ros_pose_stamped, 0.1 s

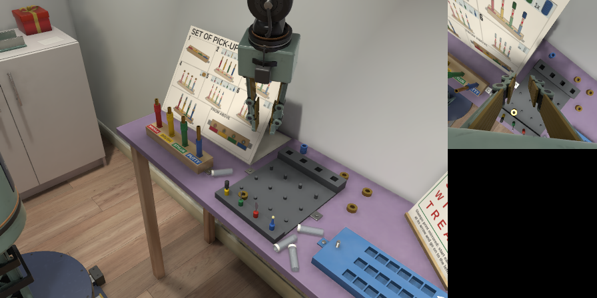R 682 -449 140, 17 11 -98, 50 -86 -2, 34. Camera 74 -961 637, 54 59 -59, 74 -67 1
pose: {position: {x: 0.6817, y: -0.4486, z: 0.1405}, orientation: {x: -0.961, y: -0.258, z: -0.095, w: 0.034}}
gripper: {position: 0.0342}

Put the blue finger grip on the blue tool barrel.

pose: {position: {x: 0.7225, y: -0.4855, z: 0.1255}, orientation: {x: -0.958, y: -0.254, z: -0.133, w: 0.032}}
